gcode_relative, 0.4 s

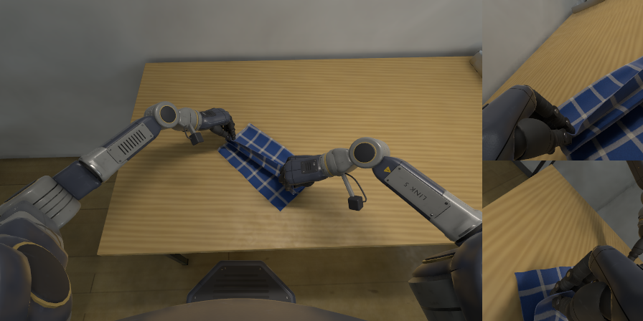R 372 -139 853, 11 11 -99, 0 99 11, 0, tips 15 44 124, 22 51 126, 5 49 127, -13 48 122, -27 48 109. L 541 38 855, -2 -32 -95, -62 75 -24, 0, tips 14 -48 124, 22 -55 127, 4 -50 127, -12 -47 122, -28 -49 109. Base. Head 0 60. Camera 100 0 1479, 50 0 -87, 0 -100 0

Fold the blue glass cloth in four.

T1 G91 G1 X-8.6 Y9.0 Z-10.9 A-2.8 B0.0 C0.0 S0.0
T2 G91 G1 X-8.5 Y8.3 Z-14.7 A2.0 B2.5 C0.1 S0.0
